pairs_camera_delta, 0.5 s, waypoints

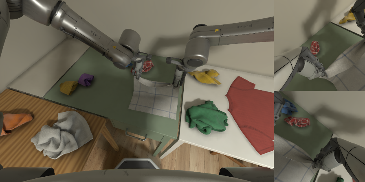R 206 -43 624, -7 76 64, 27 -60 75, 0, tips 17 39 136, 26 53 135, 7 55 137, -11 51 132. L 6 -91 662, -8 76 65, -33 59 -74, 0, tips 17 -41 136, 26 -53 135, 8 -52 136, -12 -52 132. Base. Head 0 53. Camera 1393, 0 -59 -80

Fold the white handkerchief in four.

R: position x=+9 y=-13 z=+32 rotation rx=+3.5 ry=+1.0 rz=-0.5 thumb thumb_x=+6 thumb_y=+45 thumb_z=-22 index index_x=-7 index_y=-22 index_z=-11 middle middle_x=-2 middle_y=-16 middle_z=-8 | L: position x=+9 y=-12 z=+32 rotation rx=+3.7 ry=+1.0 rz=-0.8 thumb thumb_x=+7 thumb_y=-46 thumb_z=-23 index index_x=-7 index_y=+23 index_z=-11 middle middle_x=-4 middle_y=+12 middle_z=-7 ring ring_x=+0 ring_y=+0 ring_z=+0 | base forward=+0 left=+0 turn_left=+0.0 | head pan=+0.1 tilt=+0.0
